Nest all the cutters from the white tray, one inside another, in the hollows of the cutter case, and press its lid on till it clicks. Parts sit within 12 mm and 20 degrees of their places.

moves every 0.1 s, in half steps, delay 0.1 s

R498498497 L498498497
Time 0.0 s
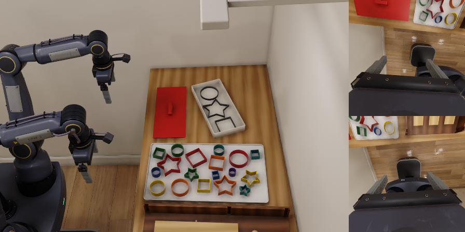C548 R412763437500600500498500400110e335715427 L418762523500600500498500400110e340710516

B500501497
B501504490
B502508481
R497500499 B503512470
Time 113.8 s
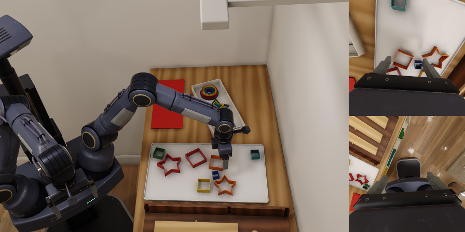C548 R405763401500600500416500447110e355715460 L524823477500600500506500400086e456724482

L499510406500518500500
L499518438500512500500
L498520465
L497514488
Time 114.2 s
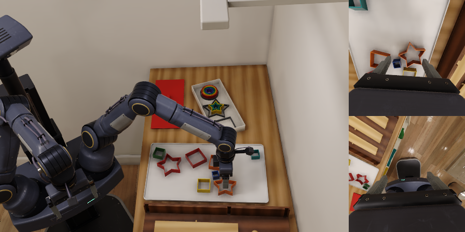C548 R405763401500600500416500447110e355715460 L524826460500600500495500400086e458727475

hold
hold
L498498501
L498500501
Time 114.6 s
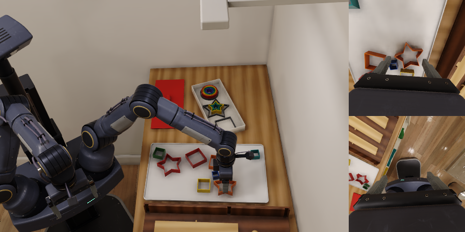C548 R405763401500600500416500447110e355715460 L524827459500600500495500400086e459727475

L498514501
L498526501
L499530503
L498524501
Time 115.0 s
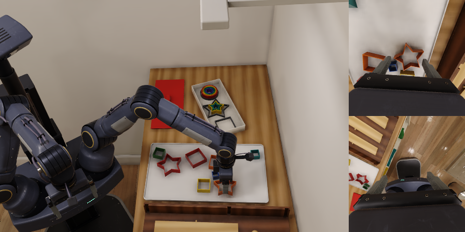C548 R405763401500600500416500447110e355715460 L524830459500600500495500400086e460729474

L497514499
hold
hold
L498498501499500498486
hold
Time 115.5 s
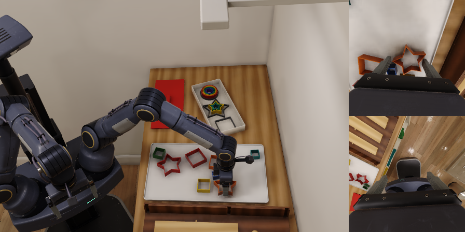C548 R405763401500600500416500447110e355715460 L524834459500600500495500400086e461730474

hold
hold
hold
hold
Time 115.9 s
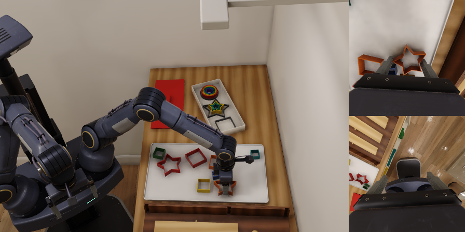C548 R405763401500600500416500447110e355715460 L524834459500600500495500400076e461730474

L496496501500500500495
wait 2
L498498501
hold
L498494501
L497468499
L498442504
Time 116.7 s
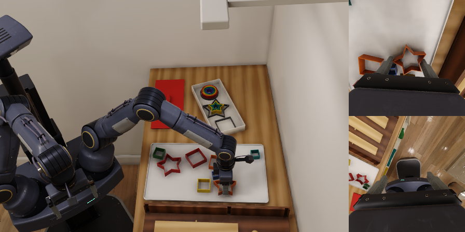C548 R405763401500600500416500447110e355715460 L524833459500600500495500400076e461730474

L497432531
L496440565
L496464594
L496486609
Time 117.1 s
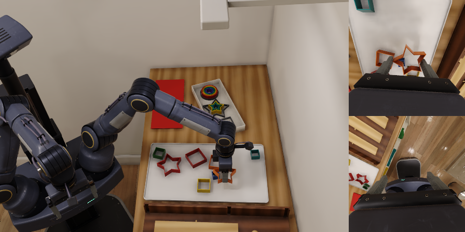C548 R405763401500600500416500447110e355715460 L524821468500600499495499400076e457724479

L495496617
L494498615
L493498618
L495498617502498499500
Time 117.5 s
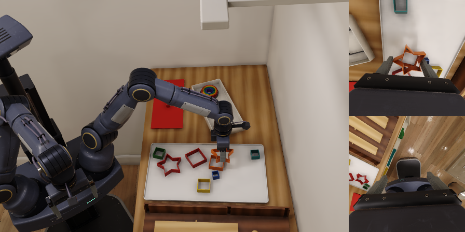C548 R405763401500600500416500447110e355715460 L524821491500600499495499400076e456722489

L495498614
L495496617
L495496617
L495498617
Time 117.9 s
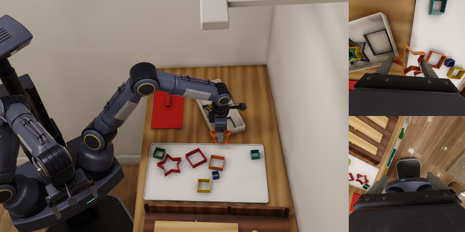C548 R405763401500600500416500447110e355715460 L523820515500600500496500400076e457723497

L495500617
L495498614500498500500
L495498617
L495498614
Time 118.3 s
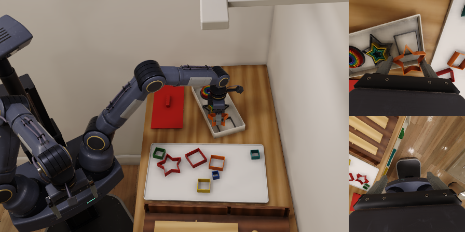C548 R405763401500600500416500447110e355715460 L523820542500600499497499400076e462728506

L495502610
L494508598
L495516571
L496518541
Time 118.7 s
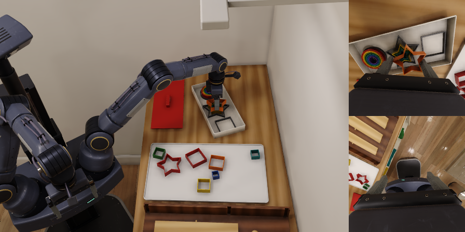C548 R405763401500600500416500447110e355715460 L523822560500600499497499400076e466734513

L498512516
L498504504
hold
hold
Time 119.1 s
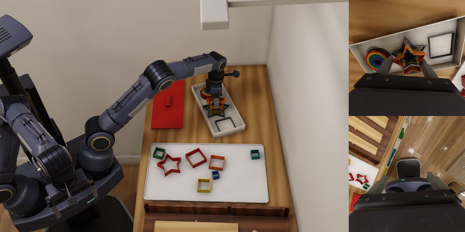C548 R405763401500600500416500447110e355715460 L523824564500600500497500400076e467737516

L497504499
L496512501e508510494
L496518501e511512495
L497520499e509512499
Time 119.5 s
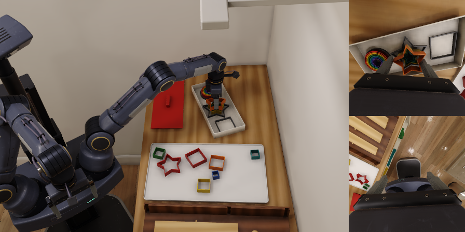C548 R405763401500600500416500446110e355715460 L522826564500600500497500400076e468738515

L497518499
L497516499
L497518499
L497522499
